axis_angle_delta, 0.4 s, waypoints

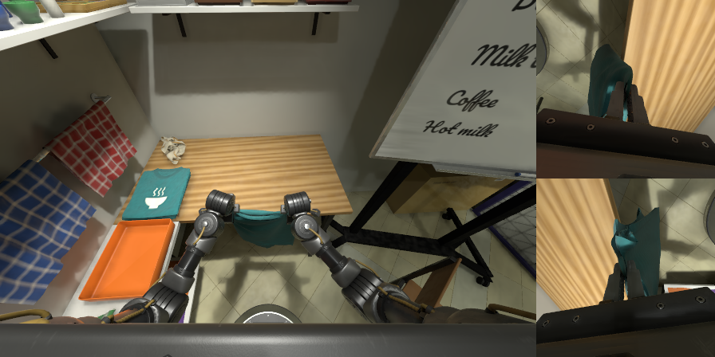R 531 -93 141, 38 0 -93, -93 -1 -38, 7. L 533 157 141, 37 0 -93, 93 0 37, 8. Base. Head 0 49. Camera 128 0 829, 66 0 -75, 0 -100 0

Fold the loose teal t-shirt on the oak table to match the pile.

right position: 0.0 0.0 0.1; rotation: 0.02 1.00 -0.01 0.5; gripper: 0.4
left position: 0.0 0.0 0.0; gripper: 0.7
base: 0.0 0.0 0.0
